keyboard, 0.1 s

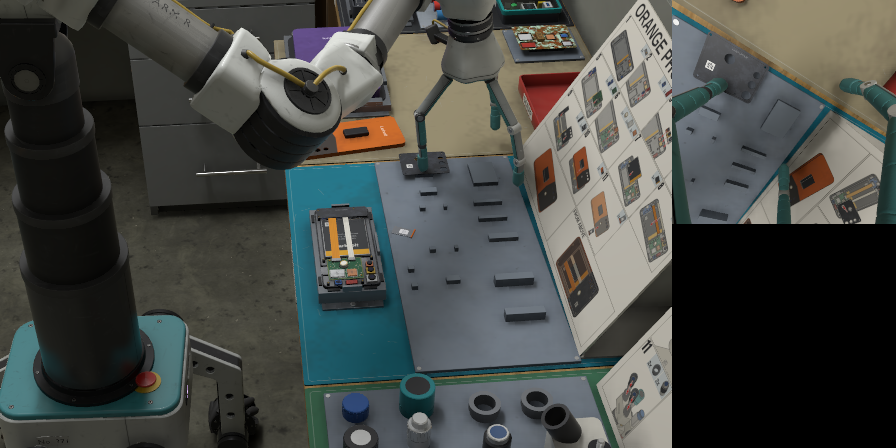R 203 929 1333, 13 99 2, 99 -13 11, 147, tips 0 -80 200, 69 40 200, -69 40 200. Base. Camera 958, 0 62 78, 100 0 0

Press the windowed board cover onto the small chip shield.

> r1
